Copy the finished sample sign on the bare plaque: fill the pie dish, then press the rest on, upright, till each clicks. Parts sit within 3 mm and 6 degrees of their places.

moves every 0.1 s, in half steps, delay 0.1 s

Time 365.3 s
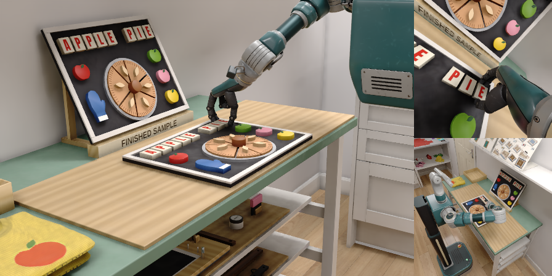C517 R508610640498600503420496559037t516521624i524573625m506572626r490540564l479540558e591521663

R502492496t502527492r500500497
R502490496r500500497l501501498
Rm500484495r500500497l501501498
Rm500485495r500500497l500501498
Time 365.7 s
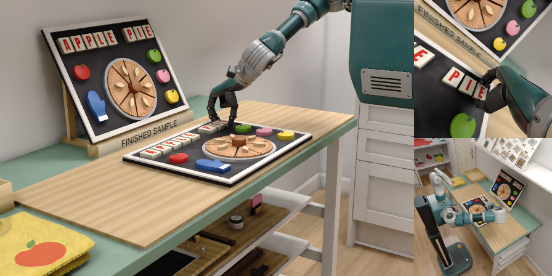C517 R508610640498600503420497559036t515521624i523572625m506572625r490540561l479540555e592521663

hold
Rt502528492r500501497l500500498
Rt501521495i499488498m499489497r500501498
R499494497t500507499i500496499m500496499r500500501l501500500
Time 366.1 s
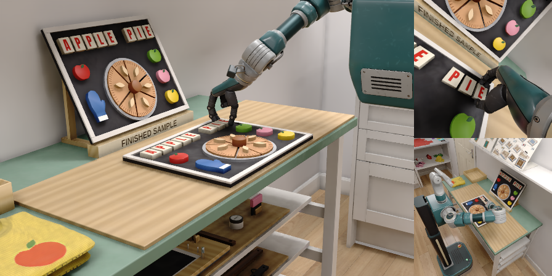C517 R508609640498600503420496560036t515521624i523572625m506572626r491541558l479541553e592521663

R501496498t500499500i500501500m500501500l500500501
Rt500499500i500501500
R502500496t500499500i500502500m500502500
Rt500499500i500503500m500503500
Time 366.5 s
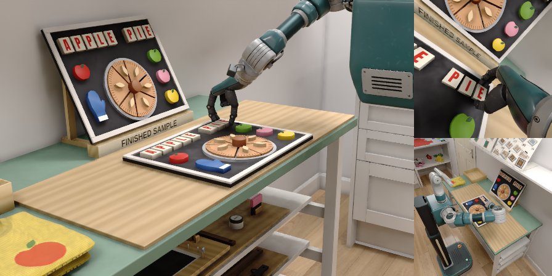C517 R508609640497600503420496559041t515518625i524574626m506574626r491540559l479541554e592520663

R501496498t500495500i500506500m500506500r500500501l500500501
R503468499t500491500i500510500m500510500r500500503l501499503
R503436497t500490500i500510500m500510500r499500504l501498503
R506424496t500494500r499500504l500498503
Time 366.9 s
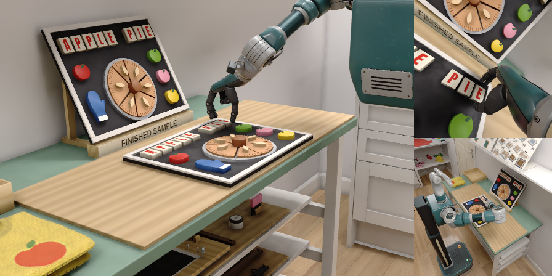C517 R508603640498600503420496560059t515510625i524584626m506584626r490540562l479540556e594517663

R515424495r500500503l500500502
R540420497r500500502l500500502
R570414499r500500502e586454508
R598432500500498500500l500500501e608468511
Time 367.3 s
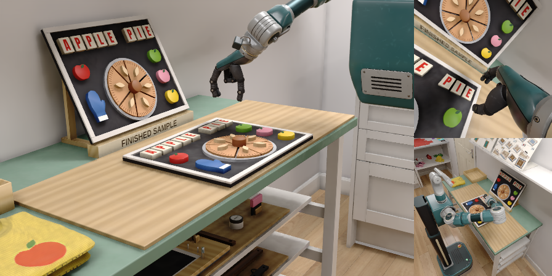C517 R516586640497600503420496560064t515507625i524586626m506586626r490540565l479539559e605508663

R616458498e626504516
R624482500e636542518
R622494499e637556510
R598500498e614558502
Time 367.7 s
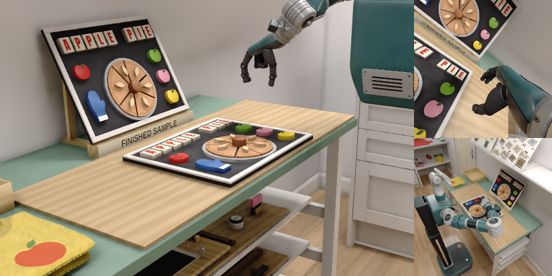C517 R540580641497600503419496559064t515507625i524586626m506586626r490540566l479539559e632513666

R571502497e584552496
R536502498
hold
R501500498
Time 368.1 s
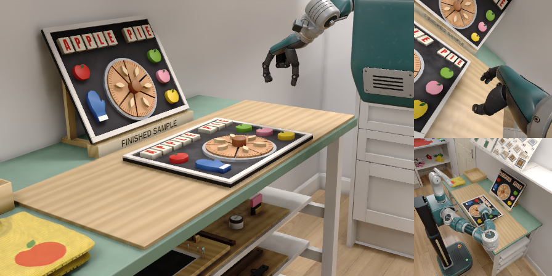C517 R550581641497600503419496559064t515507625i524586626m506586626r490540566l479539559e643519666

hold
hold
hold
hold
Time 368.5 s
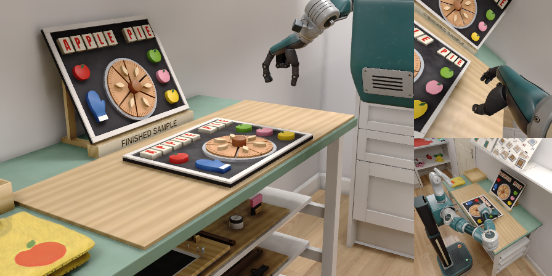C517 R550581641498600503419496559064t515507625i524586626m506586626r490540566l479539559e643520666

hold
hold
hold
hold
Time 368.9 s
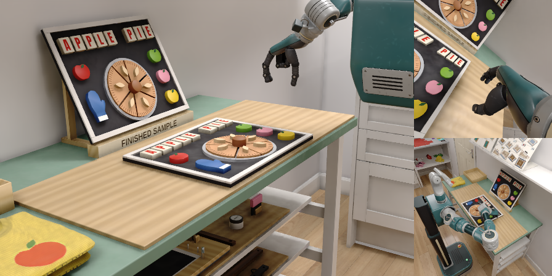C517 R550581641498600503419496559064t515507625i524586626m506586626r490540566l479539559e643520666

hold
hold
hold
hold
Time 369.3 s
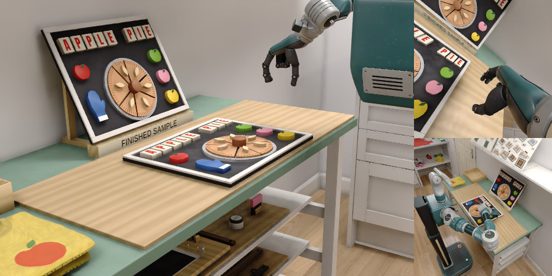C517 R550581641498600503419496559064t515507625i524586626m506586626r490540566l479539559e643520666

done
